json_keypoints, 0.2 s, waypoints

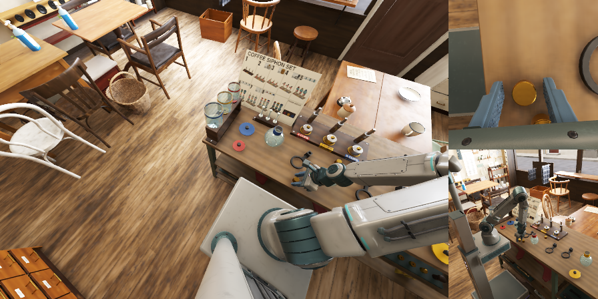R 342 -21 777, 0 34 -94, 100 0 0, 44. Base. Camera -23 183 1521, 39 23 -89, 52 -86 0
{"arm": {"points": [341.7, -62.1, 889.8, 309.7, -21.5, 776.9, 374.0, -21.4, 777.0]}, "base": [0.0, 0.0, 0.000]}

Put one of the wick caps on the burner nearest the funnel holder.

{"arm": {"points": [341.7, -62.1, 889.9, 329.4, -21.5, 776.9, 354.5, -21.5, 777.0]}}
